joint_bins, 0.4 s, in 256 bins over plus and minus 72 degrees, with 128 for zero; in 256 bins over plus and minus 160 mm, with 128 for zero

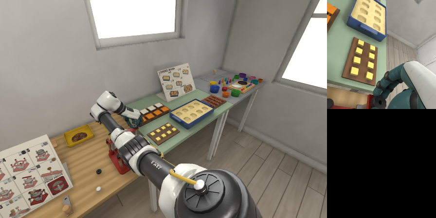R joints 54 21 44 -25 -111 103, 501 -525 217, 0 0 -100, -61 -79 0, 19, tips 15 28 124, 24 60 125, 7 64 125, -10 41 58, -21 41 53. Torso joints 445. Base. Camera 40 -82 746, 43 -71 -56, -86 -52 0

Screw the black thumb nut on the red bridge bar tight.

110 131 161 131 135 94 88 128 118 129 129 139 129 128 138 129 128 128 131 128 127 130 128 128 128 128
